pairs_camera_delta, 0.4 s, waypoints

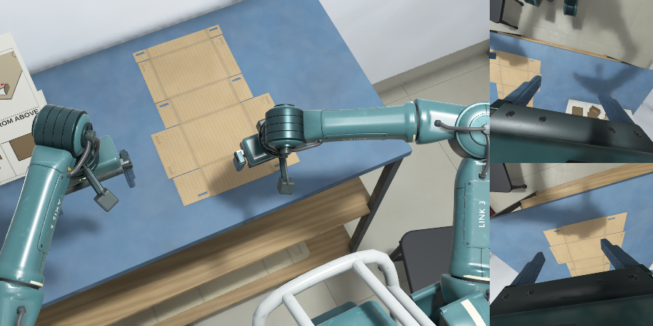R 42 -17 1256, -11 19 98, -92 35 -17, 107. L -241 48 1051, -1 44 90, -92 36 -18, 110. Base. Camera 1262, 1 -44 -90

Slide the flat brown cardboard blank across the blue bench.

R: position x=-44 y=-34 z=+78 rotation rx=+7.0 ry=-2.6 rz=+1.3 grip=-7 | L: position x=+0 y=+0 z=+0 | base forward=+0 left=+0 turn_left=+0.0
